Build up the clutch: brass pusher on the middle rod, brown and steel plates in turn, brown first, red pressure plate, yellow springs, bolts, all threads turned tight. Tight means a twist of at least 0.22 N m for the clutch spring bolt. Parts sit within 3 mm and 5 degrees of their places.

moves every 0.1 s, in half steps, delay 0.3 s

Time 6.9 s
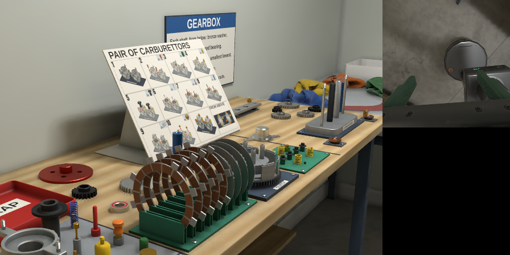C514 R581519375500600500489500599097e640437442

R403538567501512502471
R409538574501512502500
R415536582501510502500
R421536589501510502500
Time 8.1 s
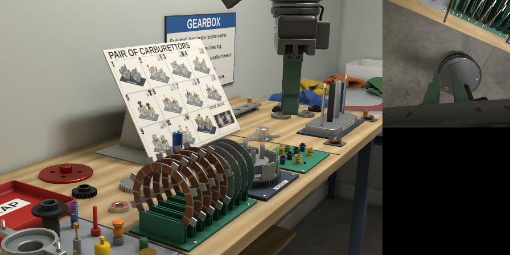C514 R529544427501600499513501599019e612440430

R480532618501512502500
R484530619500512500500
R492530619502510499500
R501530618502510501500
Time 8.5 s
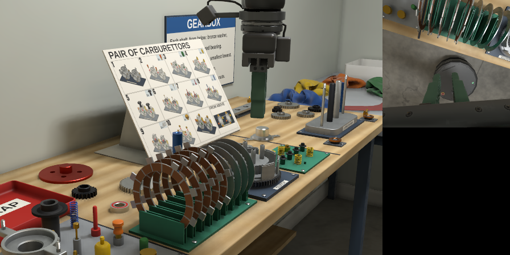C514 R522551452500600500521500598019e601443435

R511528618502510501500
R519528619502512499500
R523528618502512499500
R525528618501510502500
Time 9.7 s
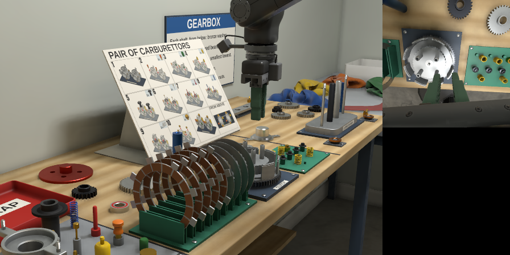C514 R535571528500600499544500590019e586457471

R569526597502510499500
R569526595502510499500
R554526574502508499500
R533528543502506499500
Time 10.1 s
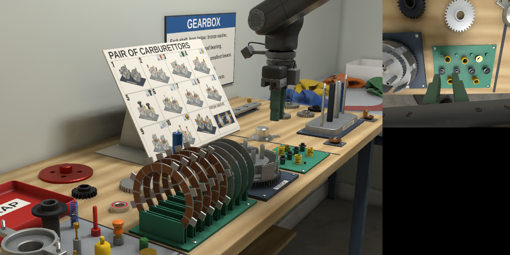C514 R550576550500600499551501586019e589461485

R513522517
R503514503
R499506498500500500500
hold
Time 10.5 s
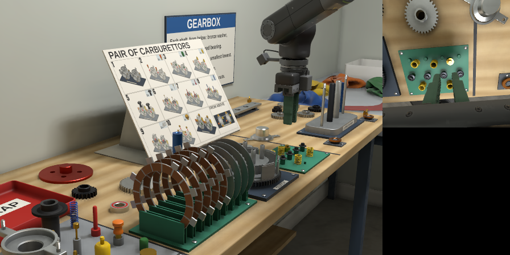C514 R560583564500600500556500583019e591467496

hold
hold
hold
R501498498
R503496497
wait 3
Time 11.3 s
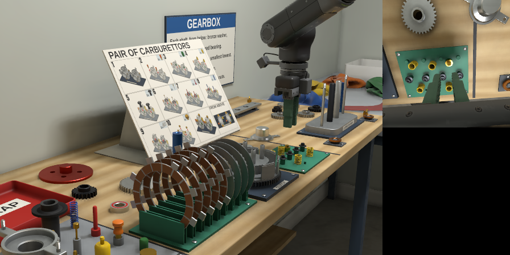C514 R560584564500600500556500583019e591469497

R500502500
R499508504
R497516511
R498524513
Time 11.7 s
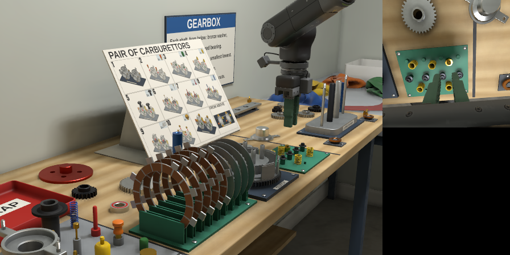C514 R560584564500600500556500583019e591468497

R498532507
R500538500
R501538498
R502538499
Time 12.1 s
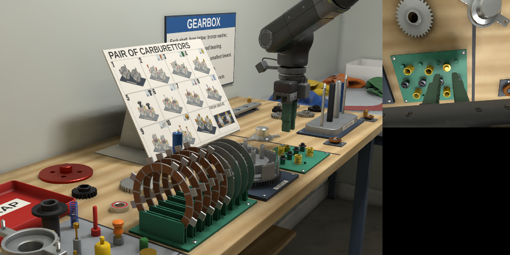C514 R559588566500600500556500583019e589471499

R500528500
R499516498
R501506498
hold
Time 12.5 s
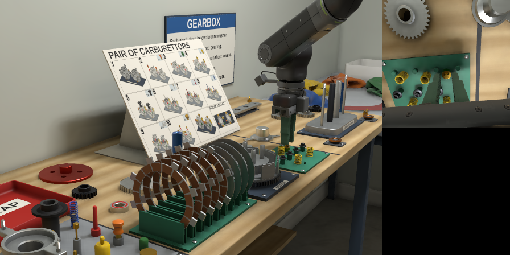C514 R559597567500600500556500583019e587476503

hold
R502498499500500500481
hold
hold
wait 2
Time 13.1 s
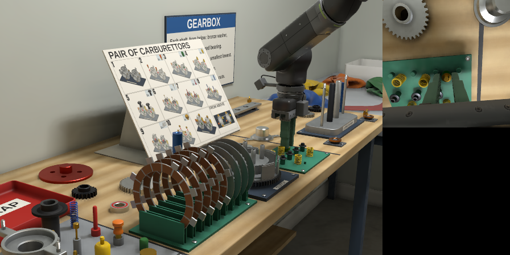C514 R559598567500600500556500583019e586477504

hold
hold
hold
hold
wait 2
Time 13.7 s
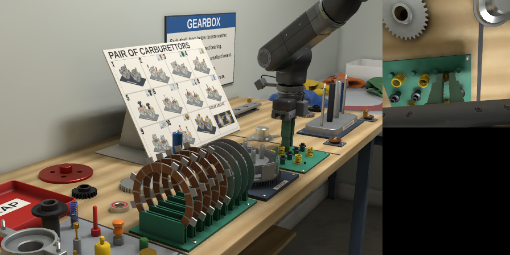C514 R559598567500600500556500583008e586477504

hold
R499480498
R498456494
R488426479
R474408462
R458414441
R447436424
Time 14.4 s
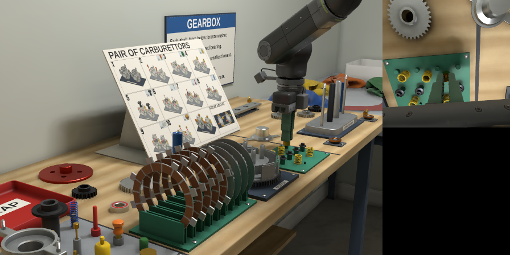C514 R559592566500600500556500583008e587475502

R436466408
R431488397
R433498388
R437498383
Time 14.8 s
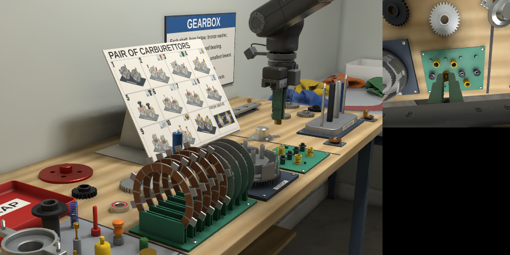C514 R549576552500600500556500583008e588464489

R443500381
R451502387
R471518427
R489534470
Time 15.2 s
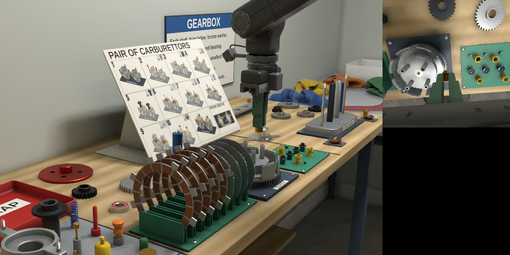C514 R534576528500600500556500583008e583460476

R500532494
R502516499
hold
hold
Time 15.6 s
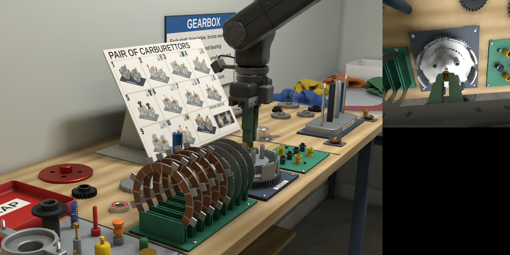C514 R528581515500600500556500583008e579460468

R502498499
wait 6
R504502499
R504506499
R504512499
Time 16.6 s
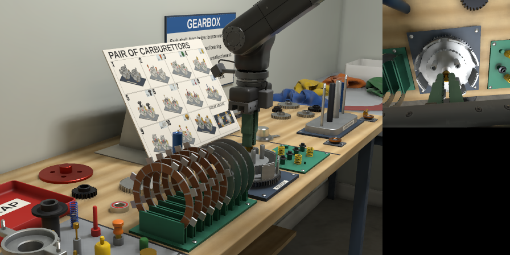C514 R528582515500600500556500583008e578461469

R503518497
R503518497
R501514498501500502510
R502506499
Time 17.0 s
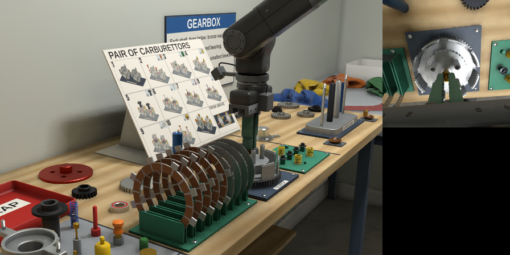C514 R529584515500600500556500583008e578461469

hold
hold
hold
hold
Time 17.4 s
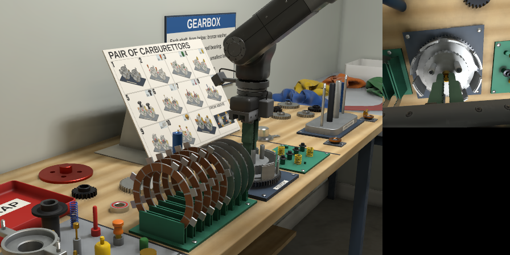C514 R529587515500600500556501583008e576462470

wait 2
R501482498
R500464494
R493442475
R482430451500500500497
R471428427
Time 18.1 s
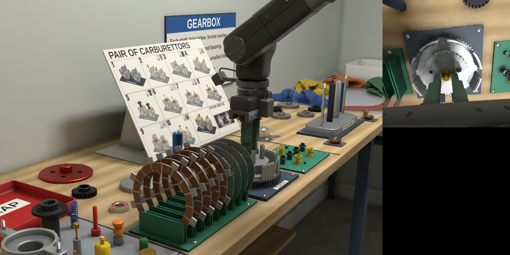C514 R529586515500600500556500583018e577462470

R464436410
R459448401
R456458396
R455466392
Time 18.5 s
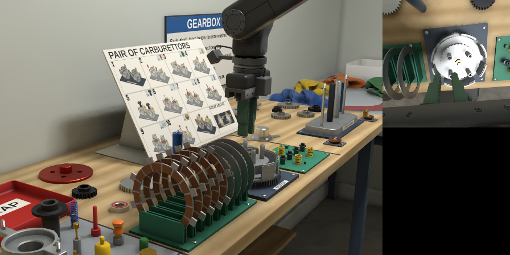C514 R525572506499600500556500583018e582456461

R455468392500500500500
R459474399
R465482412
R477498440
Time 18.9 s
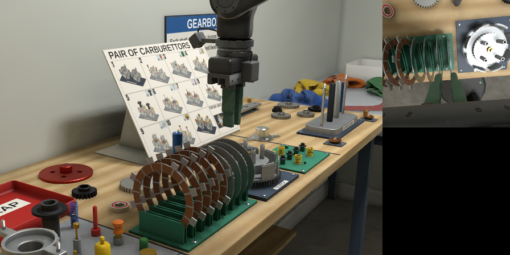C514 R515563484500600500556500583015e584452450

R489512468
R497514488
R499510498
hold
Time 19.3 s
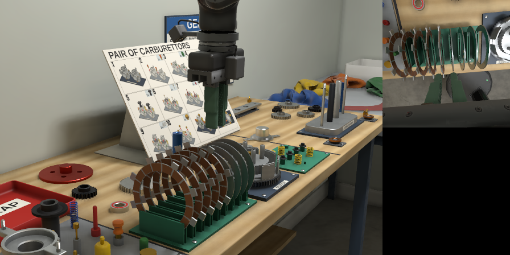C514 R507560465500600501556499583015e582452442

hold
hold
R502504499
R502514499
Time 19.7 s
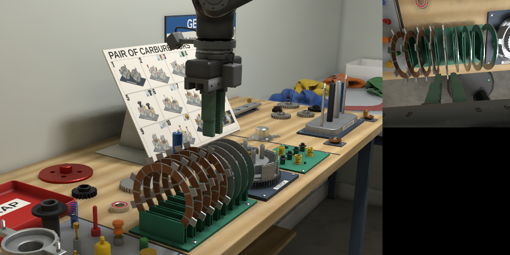C514 R506562464500600500556500583015e581453441

R504526499
R504532501
R502526501
R500516500
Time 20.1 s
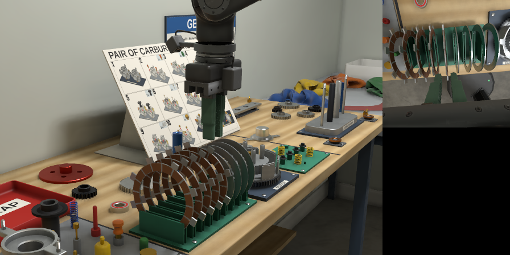C514 R506564464500600500556500583015e580453441

R502508499
hold
hold
R502498499500500500485
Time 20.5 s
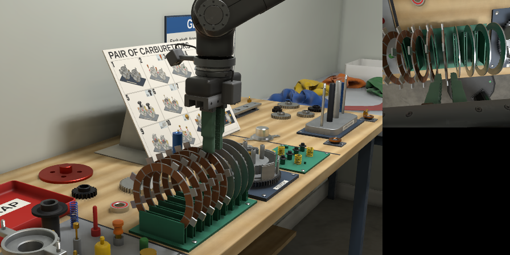C514 R506569464500600500556500583015e577455441

hold
hold
hold
hold
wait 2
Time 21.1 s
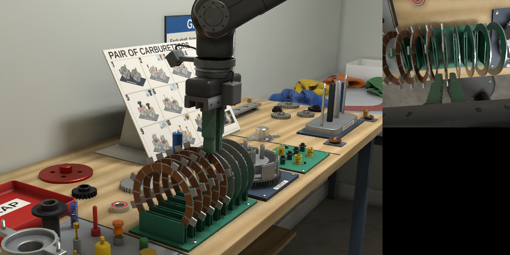C514 R506570464500600500556500583002e577455442

hold
R504480499
R504458499
R502430499
R501410502498500499500
R500402508484502494500
R499406517468504490500
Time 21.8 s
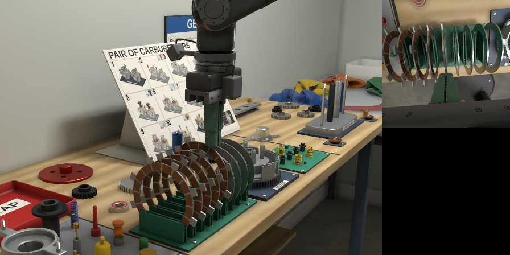C514 R506566464500600500556500583001e579454441

R502424535452506491500
R511444553438510495500
R530472575435516504500
R546494587435520514500
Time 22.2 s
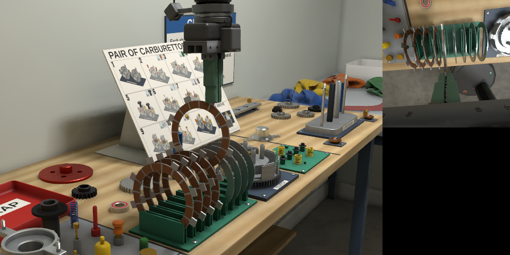C514 R506546466504599488557508582001e584451444

R556508588440524521500
R559514583447526526500
R562518572455532532500
R564520563462538536500
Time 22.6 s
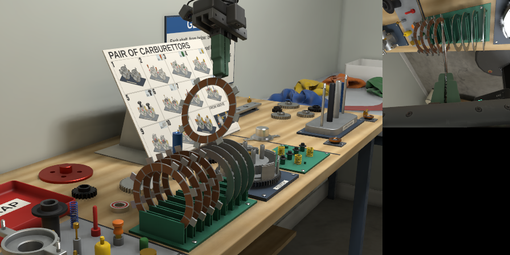C514 R511539481497583445564544563001e584455463

R565522552472544539500
R560526543478548540500
R554532530488550537500
R545540520495552535500
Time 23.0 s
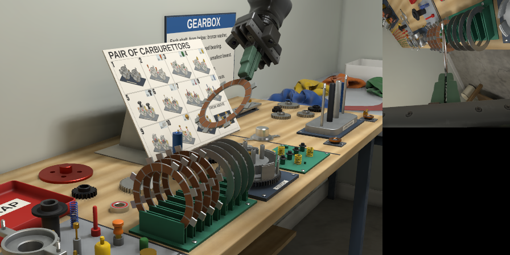C514 R524543497465555424560576527001e593457480

R536548509504558530500
R529554500512560526500
R524556495517562522500
R517560495517562522500
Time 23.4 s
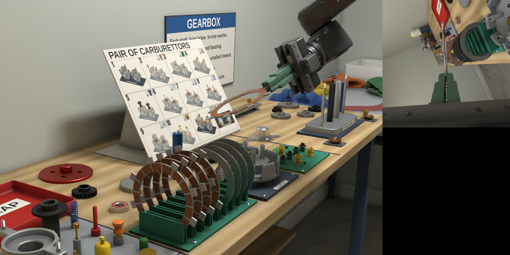C514 R536550505426531440539592498001e605456489

R511562495516562520500
R506560498516558518500
R504552501513544515500
R502544501509526510500
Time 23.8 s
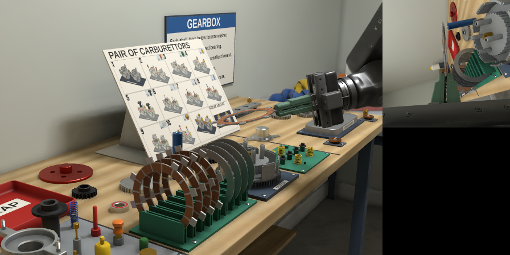C514 R541562505403518484519598494001e609460496

R500526500505512505500
R499512498
R501504498
hold
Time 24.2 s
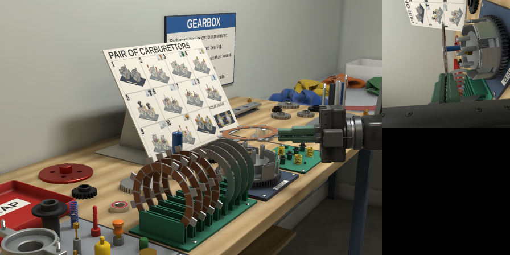C514 R542574505402508518508600498001e601477513

hold
hold
hold
hold
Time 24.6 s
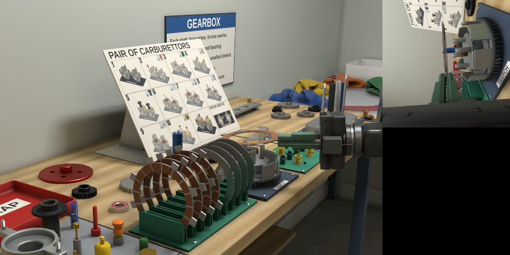C514 R542576505402507520507600499001e600480515

R498500499
hold
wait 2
R501508498
R501520498501500502500
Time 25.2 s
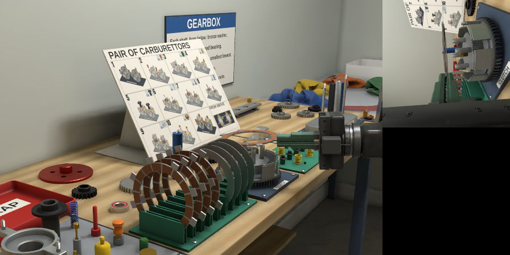C514 R541576505402507519507600499001e600480514

R500536500
R500544500499500502500
R499540498
R499530498
R501524498
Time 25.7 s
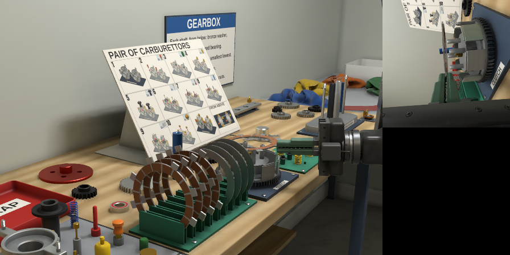C514 R542581505402506519506600499001e598486518

R501522498
R499520498
R499518498502500501510
R499510498500500500507
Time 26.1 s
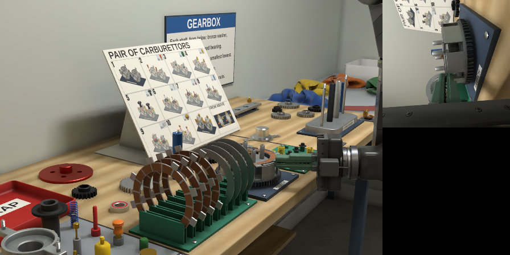C514 R541588505402506519506600498001e596496523

R499502498500500500500
hold
hold
hold
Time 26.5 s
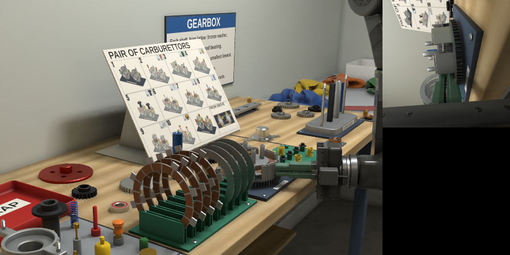C514 R541592505402505519505600498001e595501525

hold
hold
R502498499
R513496496
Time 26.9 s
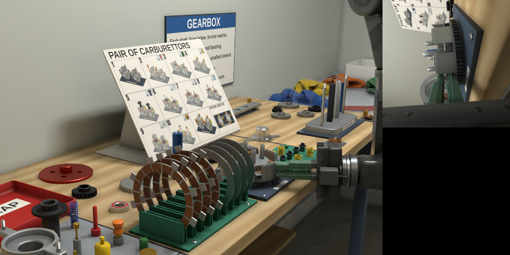C514 R541592505402505519505600499007e595501525

R525496493
R529498492
R525498493
R515498496
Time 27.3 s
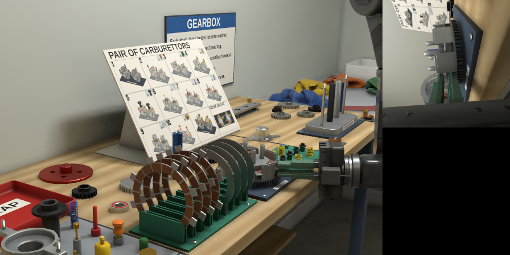C514 R543592505402505519505600499007e596501526

hold
hold
hold
R499484496499498498500
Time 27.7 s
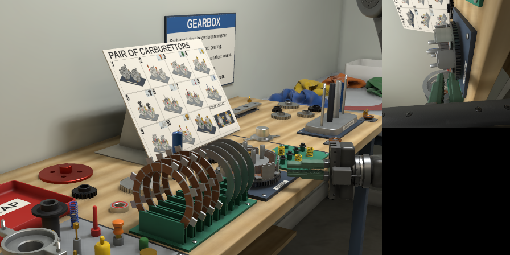C514 R548592504402505519505600499007e600502528

R496468495497494497500
R490458488493480491500
R484460482490464486508
R480468474486450479500
R479478469482440474500
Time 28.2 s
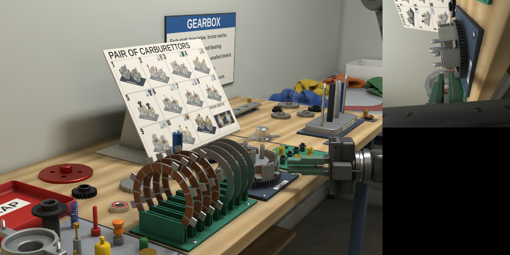C514 R547588504402507517506600498007e601496526

R481484468482436472500
R481484470483438470500
R484484471487440468500
R485482471493444467500
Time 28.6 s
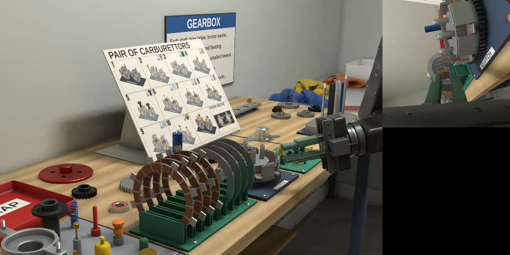C514 R543581498404520481522597492015e602475511

R484484473504448463500
R485484475516452460500
R485486477530458458500
R484486482540462459500
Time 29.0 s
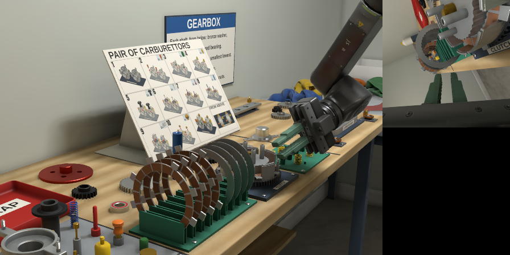C514 R540579494425534444544590497015e595467499

R482482487545466462500
R481482491546468466500
R479482491552474477500
R475480493558480492500
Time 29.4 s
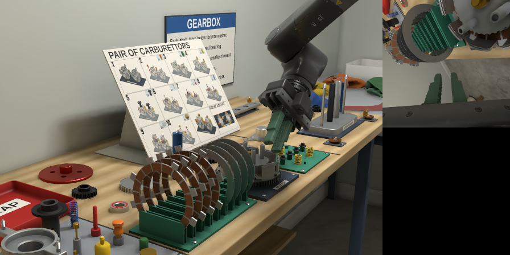C514 R536575489462562432565571528015e588460482

R471476494564486505500
R468474497566490514500
R465476500566490521500
R466480499560492522500
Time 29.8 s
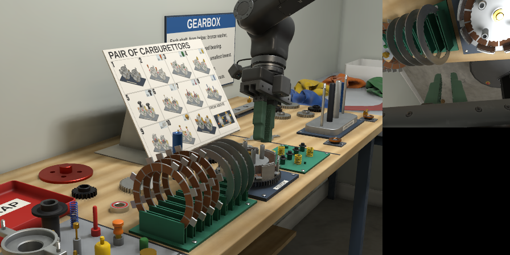C514 R530571487491591460566535567015e587453464

R473494501544494516500
R482510501526496509500
R490516503510498505500
R497512503
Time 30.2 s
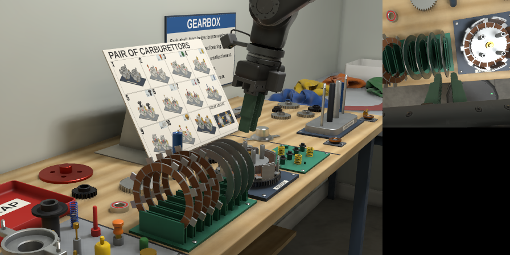C514 R522566487480598506558507581015e594447449

hold
R502502499502500499500
hold
R504498499500500500500
